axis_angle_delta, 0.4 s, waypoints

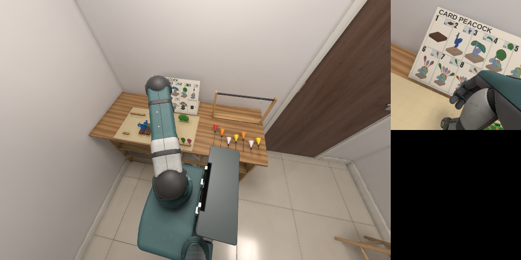R 342 -585 903, 38 -4 -93, -5 -100 3, 28, tips 16 25 124, 21 68 125, 5 68 125. Base. Head -78 54. Camera -44 102 1718, 12 -57 -81, -98 -21 0

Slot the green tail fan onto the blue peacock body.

position: 0.0 0.0 0.0; rotation: -0.31 0.31 0.90 0.5; thumb: 0.0 0.0 0.0; index: 0.0 0.0 0.0; middle: 0.0 -0.1 0.0
base: -11.5 -0.4 4.6
head: 0.6 0.1
